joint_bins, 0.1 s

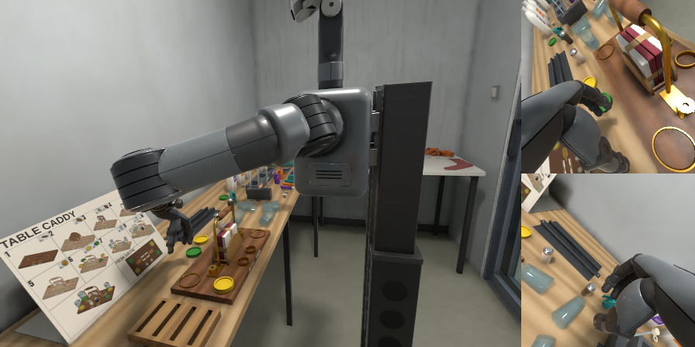R joints -8 33 28 127 50 -91 -9, 441 -448 236, 0 0 -100, 98 18 0, 34, tips 17 22 123, 26 72 125, 6 72 124, -13 40 67. L joints 64 52 -79 102 89 -54 -30, 521 81 107, -3 23 -97, -3 97 23, 76, tips 17 0 124, 28 -93 125, 6 -93 125, -13 -40 67. Torso joints 738. Base. Camera 15 722 545, 30 -91 -27, -95 -29 -6

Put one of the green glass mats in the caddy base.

128 128 128 128 128 128 128 90 128 128 128 128 128 128 128 128 128 128 128 128 126 119 129 120 121 136 139 203 128 128 128 128 128 128 128 128 128 128 128 128 128 128 128 128
